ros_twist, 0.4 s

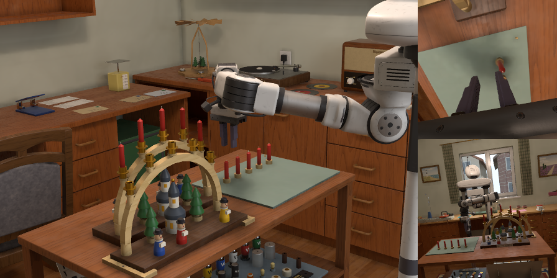R 751 -121 155, -1 0 -100, 98 -18 -1, 27. Base. Camera -143 1484 706, 50 -82 -28, -86 -51 -3

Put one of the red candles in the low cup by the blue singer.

twist: {linear: {x: 0.062, y: -0.066, z: -0.094}, angular: {x: 0.00, y: 0.00, z: 0.00}}
gripper: {position: 0.027}
cmd_vel: {linear: {x: 0.000, y: 0.000}, angular: {z: 0.000}}
